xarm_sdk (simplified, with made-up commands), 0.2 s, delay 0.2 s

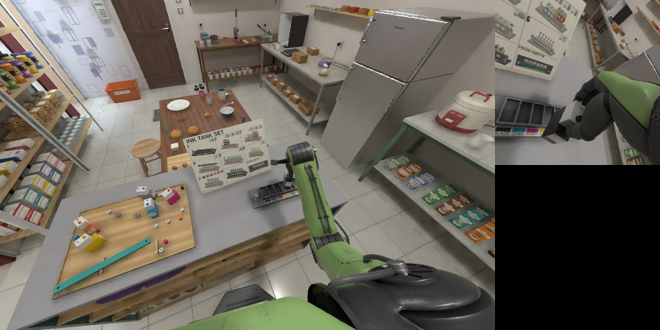R 532 -295 201, -9 -12 -99, 95 -32 -5, 35, tips 15 22 124, 24 72 125, 6 72 125, -10 43 56. Base. Camera 127 -17 759, 65 -14 -75, -21 -98 0
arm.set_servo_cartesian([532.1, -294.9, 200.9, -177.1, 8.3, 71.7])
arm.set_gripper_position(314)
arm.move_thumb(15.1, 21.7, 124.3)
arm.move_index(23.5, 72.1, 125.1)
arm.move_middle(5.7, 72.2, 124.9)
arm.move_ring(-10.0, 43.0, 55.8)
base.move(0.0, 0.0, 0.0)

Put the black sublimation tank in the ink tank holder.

arm.set_servo_cartesian([567.4, -199.8, 173.6, -180.9, 9.4, 95.2])
arm.set_gripper_position(185)
arm.move_thumb(17.1, 44.7, 118.3)
arm.move_index(23.2, 59.5, 122.5)
arm.move_middle(5.4, 60.6, 121.1)
arm.move_ring(-10.0, 42.5, 56.0)
